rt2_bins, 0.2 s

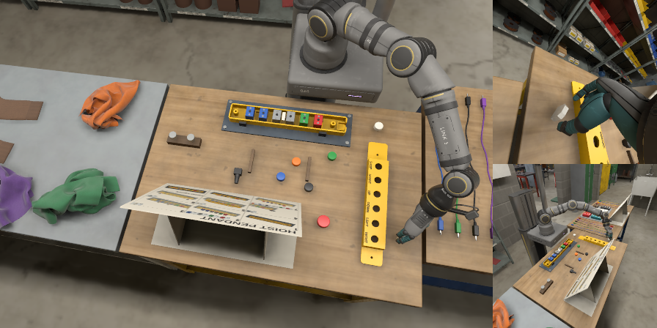R 581 275 51, -1 0 -100, 78 -63 0, 33, tips 12 8 105, 13 70 105, 5 37 62. Base. Camera 831 -60 1035, -37 -12 -92, -16 98 -7

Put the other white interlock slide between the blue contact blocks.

0 128 128 128 128 128 128 152 128 128 128 128 128 128 128 128 128 128 128 128
